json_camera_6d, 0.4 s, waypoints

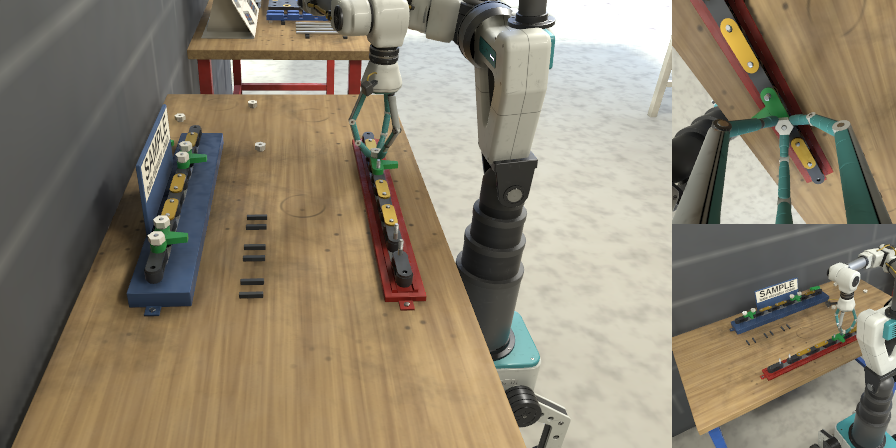R 88 -158 1386, -4 85 53, -57 -45 68, 18, tips 0 -15 199, 14 7 199, -13 8 199. Base. Camera 666, 3 -85 -53
{"arm": {"position": [0.088, -0.158, 1.386], "rotation": [-0.820, 0.278, -0.501, -0.571, -0.455, 0.683], "gripper": 0.018, "thumb": [0.000, -0.015, 0.199], "index": [0.014, 0.007, 0.199], "middle": [-0.013, 0.008, 0.199]}, "base": [0.000, 0.000, 0.000]}

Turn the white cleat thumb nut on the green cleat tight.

{"arm": {"position": [0.088, -0.158, 1.386], "rotation": [-0.918, -0.237, 0.317, 0.395, -0.484, 0.781], "gripper": 0.004, "thumb": [0.000, 0.002, 0.193], "index": [-0.010, -0.004, 0.189], "middle": [0.008, -0.005, 0.190]}, "base": [0.000, 0.000, 0.000]}
